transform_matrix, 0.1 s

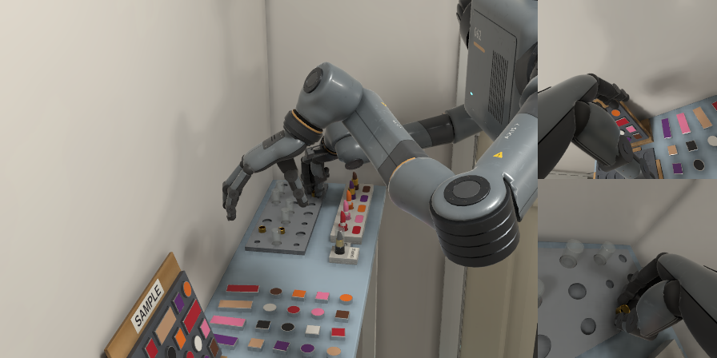R 373 -489 16, 0 0 -100, 40 -91 0, 10, tips 17 33 124, 25 59 125, 6 60 125, -13 40 66. L 514 76 274, 0 0 -100, -100 0 0, 96, tips 17 13 122, 29 -106 123, 6 -107 125, -18 -107 121. Base. Camera 552 1168 821, -4 -91 -42, -100 6 -4
right matrix: 0.915 0.404 0.001 0.373 0.404 -0.915 0.004 -0.489 0.003 -0.003 -1.000 0.016; gripper: 0.010; thumb: 0.017 0.033 0.124; index: 0.025 0.059 0.125; middle: 0.006 0.060 0.125; ring: -0.013 0.040 0.066
left matrix: -0.001 -1.000 0.000 0.514 -1.000 0.001 -0.001 0.076 0.001 0.000 -1.000 0.274; gripper: 0.096; thumb: 0.017 0.013 0.122; index: 0.029 -0.106 0.123; middle: 0.006 -0.107 0.125; ring: -0.018 -0.107 0.121
base: 0.000 0.000 0.000

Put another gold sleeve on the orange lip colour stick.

right matrix: 0.915 0.404 -0.001 0.373 0.404 -0.915 0.005 -0.490 0.001 -0.005 -1.000 0.016; gripper: 0.000; thumb: 0.017 0.039 0.122; index: 0.025 0.055 0.123; middle: 0.006 0.059 0.123
left matrix: 0.000 -1.000 0.000 0.514 -1.000 0.000 -0.001 0.075 0.001 0.000 -1.000 0.274
